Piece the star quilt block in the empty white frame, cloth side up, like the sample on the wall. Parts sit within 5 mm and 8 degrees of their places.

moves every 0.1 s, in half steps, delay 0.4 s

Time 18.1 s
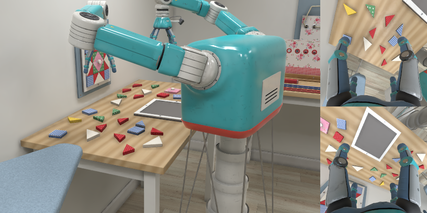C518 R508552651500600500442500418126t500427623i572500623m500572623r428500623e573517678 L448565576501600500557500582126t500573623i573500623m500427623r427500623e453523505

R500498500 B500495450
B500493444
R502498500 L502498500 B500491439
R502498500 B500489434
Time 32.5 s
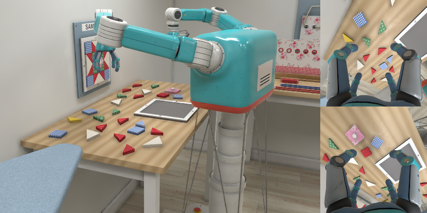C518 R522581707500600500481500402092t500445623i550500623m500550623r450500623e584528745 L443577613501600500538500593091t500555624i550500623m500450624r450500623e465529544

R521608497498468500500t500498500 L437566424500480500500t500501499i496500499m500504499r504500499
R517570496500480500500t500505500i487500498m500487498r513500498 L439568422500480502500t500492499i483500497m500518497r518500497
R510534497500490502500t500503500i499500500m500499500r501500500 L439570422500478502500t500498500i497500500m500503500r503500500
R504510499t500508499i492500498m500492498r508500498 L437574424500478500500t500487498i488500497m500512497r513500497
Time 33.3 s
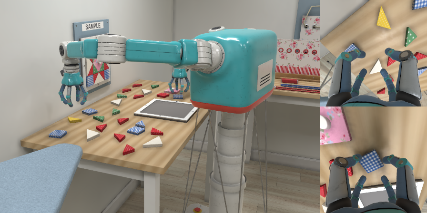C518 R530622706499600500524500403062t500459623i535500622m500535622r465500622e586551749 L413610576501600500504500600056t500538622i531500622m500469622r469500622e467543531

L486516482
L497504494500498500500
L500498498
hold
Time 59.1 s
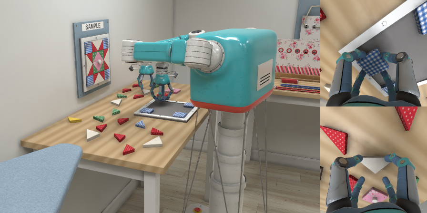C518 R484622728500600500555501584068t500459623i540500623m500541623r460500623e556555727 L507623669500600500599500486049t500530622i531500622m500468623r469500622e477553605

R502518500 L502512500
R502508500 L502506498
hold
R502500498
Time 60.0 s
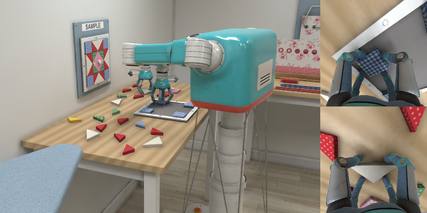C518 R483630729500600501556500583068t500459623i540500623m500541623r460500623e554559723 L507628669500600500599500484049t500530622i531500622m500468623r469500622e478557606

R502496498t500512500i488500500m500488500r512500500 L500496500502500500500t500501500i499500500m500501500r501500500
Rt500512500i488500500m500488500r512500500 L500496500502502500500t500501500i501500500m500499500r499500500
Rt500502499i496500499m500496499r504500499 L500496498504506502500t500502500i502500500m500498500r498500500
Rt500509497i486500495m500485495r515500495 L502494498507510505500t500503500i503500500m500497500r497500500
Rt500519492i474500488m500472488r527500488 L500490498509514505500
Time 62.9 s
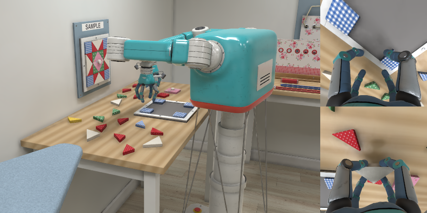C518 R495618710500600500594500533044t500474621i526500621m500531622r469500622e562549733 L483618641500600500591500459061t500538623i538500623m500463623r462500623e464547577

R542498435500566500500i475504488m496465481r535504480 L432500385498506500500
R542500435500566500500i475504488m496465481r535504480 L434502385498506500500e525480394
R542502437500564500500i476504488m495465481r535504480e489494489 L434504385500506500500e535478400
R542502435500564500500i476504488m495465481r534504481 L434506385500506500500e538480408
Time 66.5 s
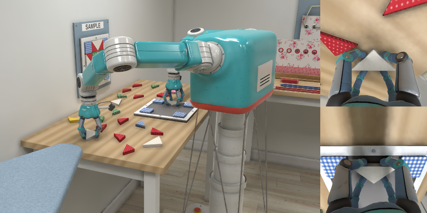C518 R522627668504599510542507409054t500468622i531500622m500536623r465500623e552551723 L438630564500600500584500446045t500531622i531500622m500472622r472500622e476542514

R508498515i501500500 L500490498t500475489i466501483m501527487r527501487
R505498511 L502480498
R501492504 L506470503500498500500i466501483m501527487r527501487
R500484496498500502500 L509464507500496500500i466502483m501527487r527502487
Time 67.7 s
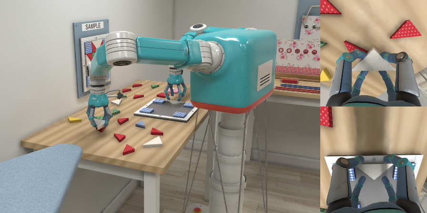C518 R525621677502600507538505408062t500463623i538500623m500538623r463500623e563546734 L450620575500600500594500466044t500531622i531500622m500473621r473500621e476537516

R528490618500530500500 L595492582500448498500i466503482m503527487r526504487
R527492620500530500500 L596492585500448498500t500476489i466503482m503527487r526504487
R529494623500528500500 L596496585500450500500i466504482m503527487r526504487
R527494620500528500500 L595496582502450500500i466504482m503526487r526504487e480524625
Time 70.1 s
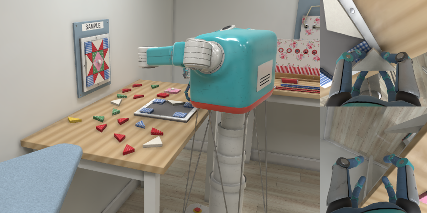C518 R554622803500600500441500419061t500463623i538500623m500538623r463500623e604550754 L551623664501600500510500600044t500530622i531500622m500473622r473500622e493562621

R500496498 Li465506481m505524489r524506489 B497501543
R496498498 Li465506480m506524489r524506489 B496502554
Li465506480m506524489r524506489 B496504562
R498498500 L498498500i465506481m506524489r524507489 B495506570
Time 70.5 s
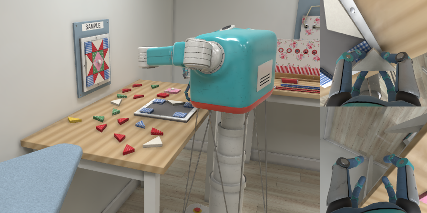C518 R549622803500600500444500417061t500463623i538500623m500538623r463500623e600550754 L549623663501600500506500600044t500530622i531500622m500473622r473500622e493562618

L498498500500498500500i466506481m506524489r523507489 B495508574
R500498498 Li466506482m506523490r523507490 B495510575
Li466506481m506523489r523507489 B495512573
Li465506481m506523490r523507489 B495515569
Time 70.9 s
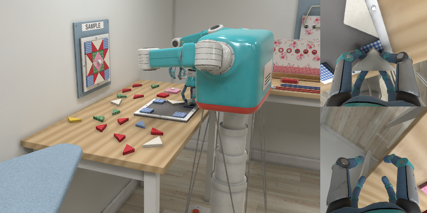C518 R518622794500600500459500409061t500463623i538500623m500538623r463500623e576550755 L543623656501600500489500599044t500530622i530500622m500473622r473500622e496562602

Li465506481m506523490r523507489 B496517561
Li466506481m506523490r523507489 B497520551
R502498500 Li466506481m506523490r523507489 B498522540
R504496502 Li466507481m507523490r523507490 B500523527
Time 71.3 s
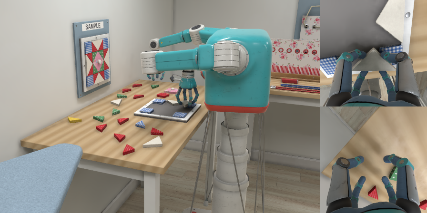C518 R488622779500600500476500403061t500463623i538500623m500538623r463500623e550550751 L538623649501600500471500596044t500530622i530500622m500473622r473500622e502562585

Li466507481m507523490r523507490
R504496500 Li465507481m507522490r522508490
L504496500500502502500i465507481m507522490r522508490
Li466507481m507522490r522508490
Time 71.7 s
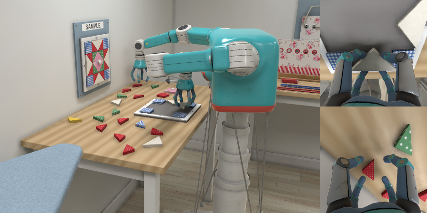C518 R471622767500600500487500401061t500463623i538500623m500538623r463500623e537550747 L535623643501600500460500591044t500530622i530500622m500473622r473500622e506562577

L502498498500500500500i466507481m507522491r522508490
Li466507481m507522491r522508490
R502498500 L500498500i465507481m507522491r522508490
Lt501475488i465507481m507522491r522508490
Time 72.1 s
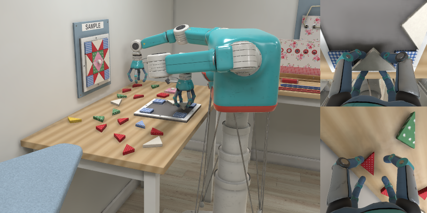C518 R468622765500600500489500401061t500463623i538500623m500538623r463500623e536550747 L535622643500600500459500591044t500530622i530500622m500473622r473500622e507562577

Lt501475488i465507481m507522491r522508490
Li466507481m507522491r522508490
R500498500t500501500i499500500m500499500r501500500 L500502500i466507481m508522491r522509490 B500500500
R496502503500502500500t500506499i491500499m500492499r508500499 L498510500i465507481m508521491r521509491
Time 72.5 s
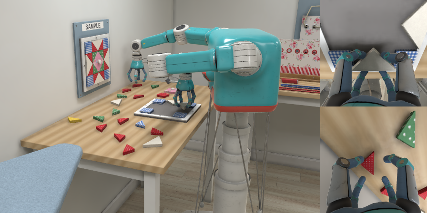C518 R468622765500600500489500401061t500463623i538500623m500538623r463500623e536550747 L535623642500600500458500591044t500530622i530500622m500472622r473500622e507562576

R494506501t500502500i499500500m500499500r501500500 L500516498500498502500i465507481m508521491r521509491
R494516513500504500500t500505499i494500499m500494499r506500499 L498520502t501475488i465508481m508521491r521509491
R497524512500504500500t500513497i483500495m500482495r518500495 L500518504500500500500t501475488i465508481m508521491r521509491
R503522506t500502500i497500500m500497500r503500500 L506510503t501475488i465508481m508521491r521509491
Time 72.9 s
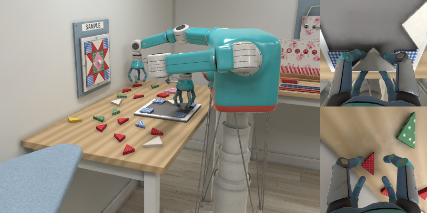C518 R467622764500600500491500400061t500463623i537500623m500537623r463500623e535551746 L535623642501600500457500590044t500530622i530500622m500472622r473500622e508562575

R502520498t500496501i504500501m500504501r496500501 L504504499t501475488i465508481m508521491r521509491
R497516496r490500503 Lt501475488i465508481m508521492r521509491
R495510495r493500502 Lt501475488i465508481m508521492r521509491
R498500498r497500501 L500496498t501475488i465508481m508520492r521509491
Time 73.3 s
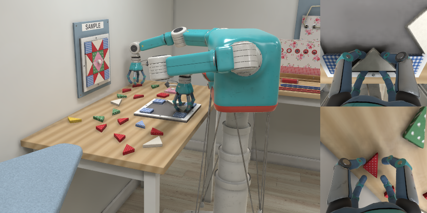C518 R467627768500600500487500401037t500474621i525500621m500524620r476500620e533554744 L535628643500600500458500591044t500530622i530500622m500472622r473500622e508564577

Rm500501501 Lt501475488i465508480m508521491r521509491
Rr496500501 Lt501475488i465508480m509521491r521510491
Lt501475488i465508480m509520491r520510491
Lt501475488i466508481m509520491r520510491
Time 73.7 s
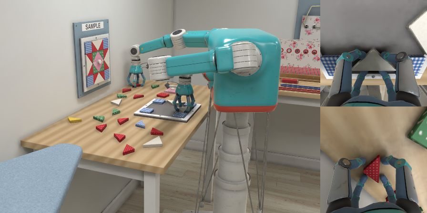C518 R466630767500600500487500401053t500466623i533500623m500533623r469500623e532556743 L534628642500600500458500591044t500530622i530500622m500472622r473500622e508565576

Rt500502500i498500500m500498500r500500501 Lt501479490i469507485m507518493r518508493
R500498500t500510500i490500500m500490500r510500500 Lt500491497i486503496m503508498r508503498
R500496500t500511500i489500500m500488500r511500500 Lt500501500i501500500m500499500r499500500
Rt500512500i489500500m500488500r512500500 L502496500499500496500t500502500i502500500m500498500r498500500
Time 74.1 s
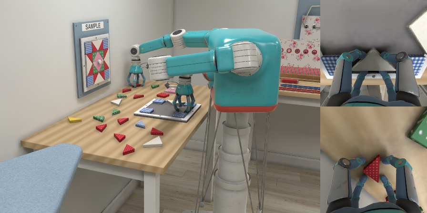C518 R466630767500600500487500401053t500466623i533500623m500533623r468500623e532556743 L534628642500600500458500591044t500530622i530500622m500472622r472500622e508565576

R502496498t500504499i494500498m500493498r507500498 L502494500497500490500t500502500i502500500m500497500r497500500
Rt500512494i483500492m500483491r518500491 L502492500494500485500t500503500i503500500m500496500r496500500
Rt500520488i472500483m500472482r529500482 L502490500492500481500t500505500i504500500m500493500r493500500
Rt500523487i470500482m500470481r532500480 L510490497496500485500
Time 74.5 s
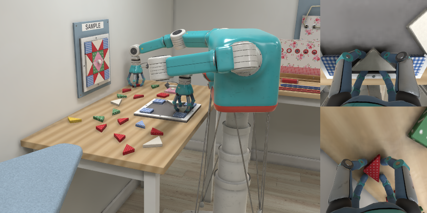C518 R466629767500600500487500401036t500475623i525500623m500525623r475500623e532556743 L534628642500600500458500591048t500532622i532500622m500471622r471500622e508565576

Ri473500484m500472483 L519494492t500502501r495500501
Rt500524487i474500485m500474484 L523498491i501500501m500498501
Rt500523487 L523498491
R500488500i475499485r531499480 L517498494498500500500
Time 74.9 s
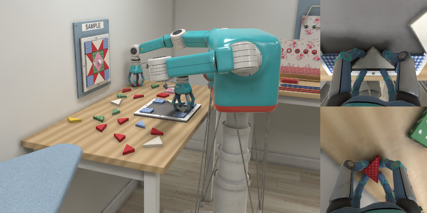C518 R466629767500600500487500401030t500476622i520500621m500520621r478500622e532556743 L535627642513599496458509590057t500536622i536500623m500466623r466500622e508566576

R500476498 L510498497
R505468495500498500500 L502490500500500502500
R510462487500494500500i475499485m499474485r531499480 L498482500501500504500
R519462458500484500500i475498485m499474485r531499480 L495476495503502506500
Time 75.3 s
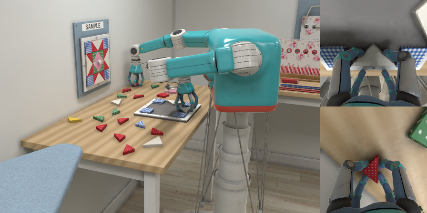C518 R466629767500600500487500401030t500476622i520500621m500519621r478500622e532556743 L539626641514599496459510591061t500537623i538500623m500463623r462500623e508566576

R533468428500474500500i475498485m499474485r531498480 L492474485505502509500
R546474403498464500500i475498485m499474485r531498480 L483474458505502511500
R555480386498458500500i475498485m498474485r531498480 L473476428504506513500
R556484376500456500500i475498485m498474485r531498480 L462480401505508511500
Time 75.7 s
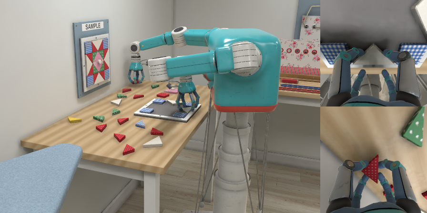C518 R468622762500600500493500400030t500476622i520500621m500519621r478500622e536549747 L539624640511599496459508591061t500537623i538500623m500463623r462500623e507564575

R556486376500454500500i475498485m498474485r531498480 L456484382503508508500
R558490376498454500500t500524487i475497485m498474485r531497480 L455488375501510506500
R558494376498454500500i475497485m498474485r531497480 L453490373500510502500
R556496376498454498500i475497485m498474485r531497480e479494487 L453494373498510500500
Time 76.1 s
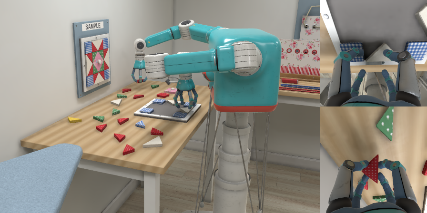C518 R478618739500600501523501403029t500476622i520500621m500519621r478500622e546541753 L533619625502600500462501592061t500537623i538500623m500463623r462500623e502559560

R556498376498454498500i475497485m498474485r531497480e468494480 L453498375498510500500
R556502378498454500500i475497485m497475485r532497480 L451502375500510500500
R557506380500456500500i475497486m497475485r532497480 L453504373500508500500
R556508378500456500500i475496486m497475486r532497480 L453508375498508502500
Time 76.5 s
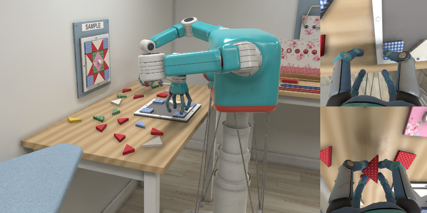C518 R490617711500600500555500417029t500476622i520500621m500519621r478500622e545539752 L522617597500600501469500595061t500537623i538500623m500463623r462500623e503555528

R553512380498456500500i475496486m497475486r532497480 L453512375498510502500
R548512393498460500500i475496485m497475485r532496479 L456514388500510500500
R542512408500464500500i475496485m497475485r532496479e442518434 L463514405500508500500
R530508437500476500500i476496485m497475485r532496479 L476510435
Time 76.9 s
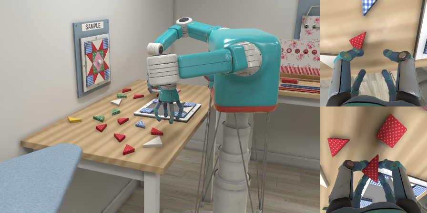C518 R501618687500600500578500437030t500476622i520500621m500519621r478500622e534541744 L513618573500600501475499597061t500537623i538500623m500463623r462500623e516550499

R516504466500488500500i476496485m497475485r532496479 L488504464498502500500
R507502489i476496485m497475486r532496479 L496500487
R502498498i476496486m497476486r532496479
Rt500524486i476496486m497476486r532496479
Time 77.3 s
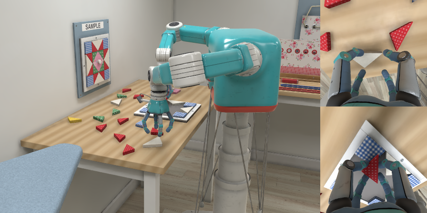C518 R511621663500600500593500463030t500476622i520500621m500520621r478500622e521546732 L503622549500600501481499598061t500537623i538500623m500463623r462500623e530547485

Ri476496486m497476486r532496479
R502498500i476495486m496476486r532496479 L502498500t500502500i502500500m500498500r498500500
R502506500i476495486m496476487r532496479 L502508502t500503500i503500500m500497500r497500500
R502516498500498500500i476495486m496476487r532496479 L501522506502502500500t500503500
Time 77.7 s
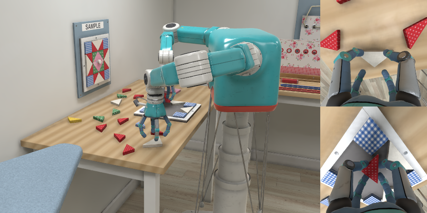C518 R511622662500600500594500465030t500476622i520500621m500520621r478500622e520546730 L503622547500600500481500598061t500537623i538500623m500463623r462500623e531547485

R502520498i476495486m496476487r532496479 L501530506
R502520500i476495486m496476486r533496478 L500528502
R502516500i477495486m496476486r533495478 L500520500
R500508500i477495487m496476487r532495479 L502512500
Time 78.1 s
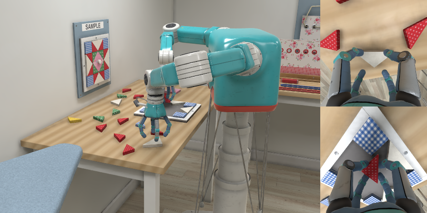C518 R512624662500600500594500466030t500477622i520500621m500520622r478500622e520548730 L503625548500600500482500598065t500540623i540500623m500461623r460500623e530548485

R500502500i477495486m496477487r532495479
Ri477495486m496477487r532495478 Lm500499500
Ri477495486m496477487r533495478
Ri477495487m496477487r532495479
